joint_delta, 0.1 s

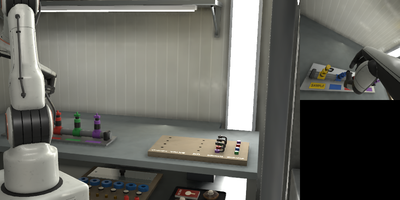R joints -69 7 107 -57 61 64, 357 488 148, 0 0 -100, 98 18 0, 8, tips 25 46 155, 25 88 157, 9 63 96, -14 58 86, -31 58 76. Torso joints 459. Base. Camera -445 -993 472, 69 70 -19, 71 -70 1

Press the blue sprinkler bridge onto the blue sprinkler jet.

R501498502500500500497t500504500i500498500m500499508r500500504l501498506 B500500500
